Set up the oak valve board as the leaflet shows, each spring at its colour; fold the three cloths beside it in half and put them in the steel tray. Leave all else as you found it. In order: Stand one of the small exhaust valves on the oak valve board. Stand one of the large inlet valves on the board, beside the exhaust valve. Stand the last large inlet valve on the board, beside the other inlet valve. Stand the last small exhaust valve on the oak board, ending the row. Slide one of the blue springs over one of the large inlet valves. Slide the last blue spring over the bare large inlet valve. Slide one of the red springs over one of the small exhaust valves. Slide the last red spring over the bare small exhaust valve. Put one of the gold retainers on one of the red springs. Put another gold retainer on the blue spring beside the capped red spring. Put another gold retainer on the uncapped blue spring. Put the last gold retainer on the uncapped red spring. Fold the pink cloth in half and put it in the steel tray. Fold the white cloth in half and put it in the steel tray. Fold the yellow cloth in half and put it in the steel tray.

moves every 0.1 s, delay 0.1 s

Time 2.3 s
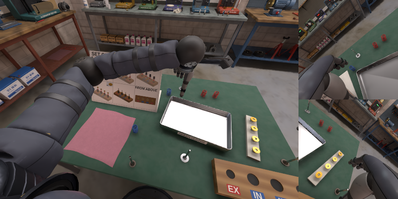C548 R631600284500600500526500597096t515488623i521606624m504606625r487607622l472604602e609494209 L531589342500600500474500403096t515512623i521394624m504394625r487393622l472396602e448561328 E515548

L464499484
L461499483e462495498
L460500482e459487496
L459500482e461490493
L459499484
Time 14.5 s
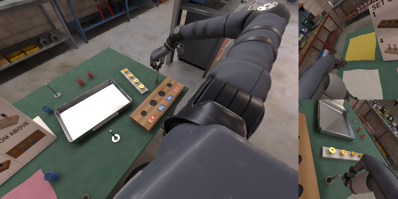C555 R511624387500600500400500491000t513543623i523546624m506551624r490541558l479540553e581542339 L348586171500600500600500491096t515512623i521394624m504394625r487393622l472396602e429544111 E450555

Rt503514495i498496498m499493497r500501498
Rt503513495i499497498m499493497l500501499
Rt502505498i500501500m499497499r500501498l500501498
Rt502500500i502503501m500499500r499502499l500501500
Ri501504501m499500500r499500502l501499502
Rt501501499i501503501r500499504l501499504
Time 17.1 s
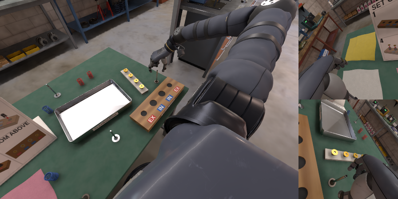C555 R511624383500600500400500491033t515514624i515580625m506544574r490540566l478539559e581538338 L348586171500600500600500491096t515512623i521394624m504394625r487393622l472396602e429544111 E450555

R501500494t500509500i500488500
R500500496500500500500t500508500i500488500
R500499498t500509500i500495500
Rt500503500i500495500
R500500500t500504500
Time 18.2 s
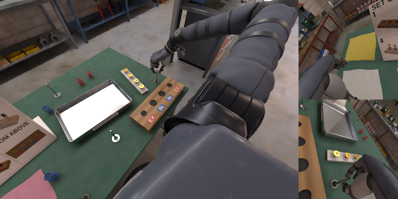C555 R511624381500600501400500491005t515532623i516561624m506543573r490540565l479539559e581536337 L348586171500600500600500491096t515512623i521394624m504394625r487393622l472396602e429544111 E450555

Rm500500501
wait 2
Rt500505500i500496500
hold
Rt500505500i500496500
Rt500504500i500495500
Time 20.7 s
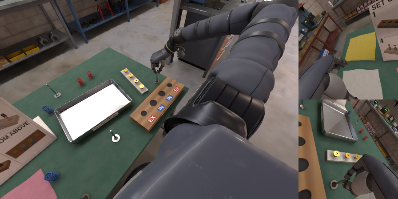C555 R511624381500600501400500491000t515538624i516555626m506545565r490541558l479541552e581535337 L348586171500600500600500491096t515512623i521394624m504394625r487393622l472396602e429544111 E450555

R500487500
R500483499
R500480499
R501480499
R504482498499500500500
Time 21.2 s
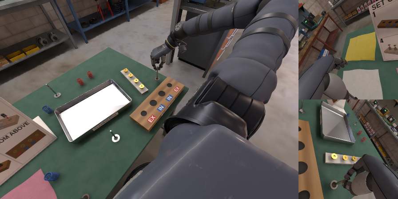C555 R511615381500600501400500491000t515538624i516555626m506545565r490542557l478541552e582529335 L348586171500600500600500491096t515512623i521394624m504394625r487393622l472396602e429544111 E450555

R507487494
R511492491
R514496489
R516498487
R517499486
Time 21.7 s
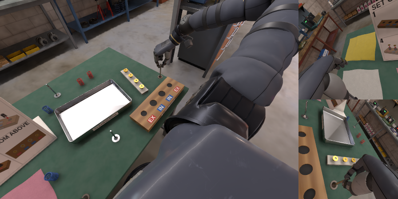C555 R516610376500600500400500491000t515538624i516555626m506545565r490542557l478541552e584522329 L348586171500600500600500491096t515512623i521394624m504394625r487393622l472396602e429544111 E450555

R517500486
R517500486
R517500486
R517500487
R513503490
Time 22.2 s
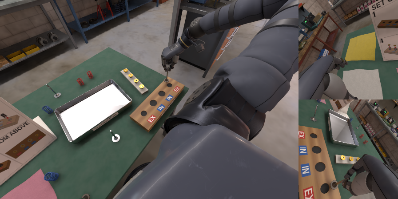C555 R526610369500600500400500491000t515538624i516555626m506545565r490542557l478541552e588517322 L348586171500600500600500491096t515512623i521394624m504394625r487393622l472396602e429544111 E450555

R508505493
R504507497
R501506499
R500503500
R500501500
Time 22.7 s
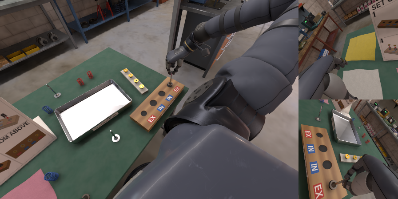C555 R529613366500600500400500491000t515538624i516555626m506545565r490542557l478541552e589517321 L348586171500600500600500491096t515512623i521394624m504394625r487393622l472396602e429544111 E450555

hold
hold
hold
R499500500
R499501500
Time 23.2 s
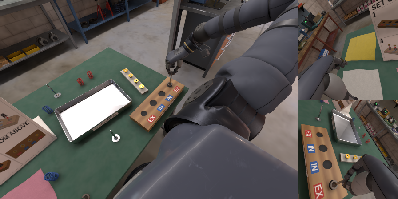C555 R529613366500600500400500491000t515538624i516555626m506545565r490542557l478541552e589517321 L348586171500600500600500491096t515512623i521394624m504394625r487393622l472396602e429544111 E450555

R499503500
R499503501
R499503501
R500503500
R500504500
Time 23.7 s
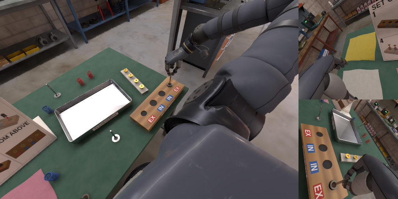C555 R528615366500600500400500491000t515538624i516555626m506545565r490542557l478541552e589519322 L348586171500600500600500491096t515512623i521394624m504394625r487393622l472396602e429544111 E450555

R500504500
R500503500
hold
R500501499
hold
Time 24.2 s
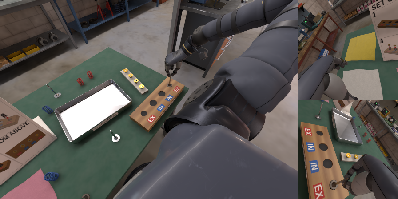C555 R528616366500600500400500491000t515538624i516555626m506545565r490542557l478541552e589519323 L348586171500600500600500491096t515512623i521394624m504394625r487393622l472396602e429544111 E450555

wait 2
Rt501504499i501497499
Rt500499500i500499500
Rt500498500i500502500
Rt500497500i499503500
Rt500497500i499504500
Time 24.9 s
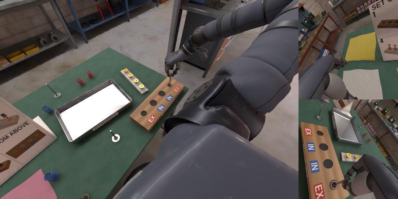C555 R528616366500600500400500491000t515535624i516557626m506545565r490542557l478541552e589519323 L348586171500600500600500491096t515512623i521394624m504394625r487393622l472396602e429544111 E450555

Rt500493500i499508500m500500502r500500502l500500502
Rt500491500i499510500m500501504
Rm500499507r500499506l500498505
hold
Rm500500502r500500504l500500503
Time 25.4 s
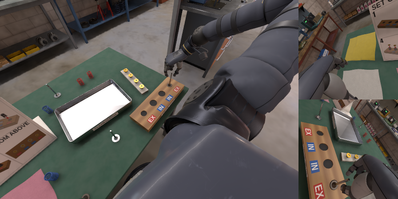C555 R528617366500600500400500491015t515526624i515568626m507544571r490541563l478539557e589519323 L348586171500600500600500491096t515512623i521394624m504394625r487393622l472396602e429544111 E450555

Rm500500502r500500502l501500502
Rr500500502l501500502
Rm500499503
hold
Rr500499501
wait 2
R500494500
R500488500
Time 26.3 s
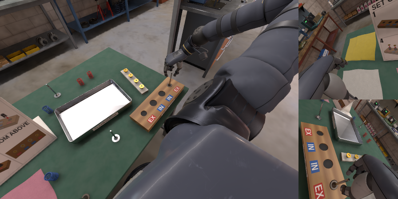C555 R528616366500600500400500491015t515525624i515568626m507543574r490540566l479539559e589519322 L348586171500600500600500491096t515512623i521394624m504394625r487393622l472396602e429544111 E450555

R499481500
R498476500
R496475501e501491491
R494475502
R492476502
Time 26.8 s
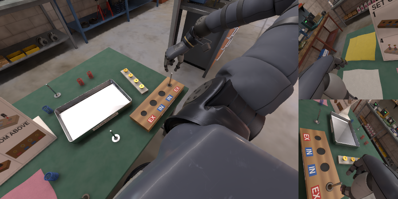C555 R527605367501600500400500491015t515525624i515568626m507543574r490540566l479539559e589513318 L348586171500600500600500491096t515512623i521394624m504394625r487393622l472396602e429544111 E450555

R490478503
R491483502
R495488502
R498494501
hold
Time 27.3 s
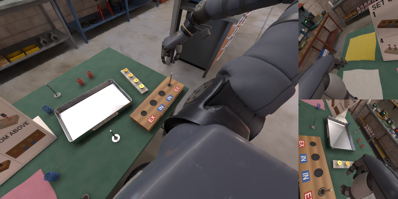C555 R523595368501600500400501491015t515525624i515568626m507543574r490540566l479539559e587510317 L348586171500600500600500491096t515512623i521394624m504394625r487393622l472396602e429544111 E450555

hold
hold
R498500501500500501500
R496501503500501503500
R492502506501503504500
R488502509501504506500
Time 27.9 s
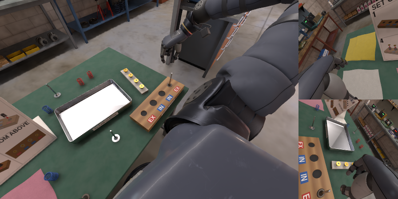C555 R521595369497600500400497493015t515525624i515568626m507543574r490540566l479539559e588512318 L348586171500600500600500491096t515512623i521394624m504394625r487393622l472396602e429544111 E450555

R484502512500506508500
R480502516500507510500
R476502519500509513500
R473502522500510514500
R471503525499512515500
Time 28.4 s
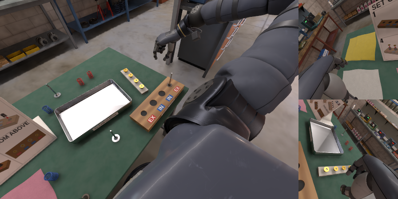C555 R508596378477597502403477508015t515525624i515568626m507543574r490540566l479539559e589522324 L348586171500600500600500491096t515512623i521394624m504394625r487393622l472396602e429544111 E450555

R467502527498513516500
R464501528497514517500
R461501530496516518500
R459502530494517518500
R457502530493517518500
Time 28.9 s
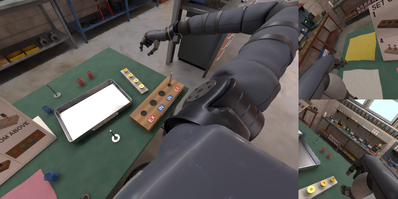C555 R490597392451587505418452533015t515525624i515568626m507543574r490540566l479539559e586542335 L348586171500600500600500491096t515512623i521394624m504394625r487393622l472396602e429544111 E450555

R454502530491518518500
R451503528488518517500
R448505524486517515500e467541520
R445505521485516514500
R441506516484516513500
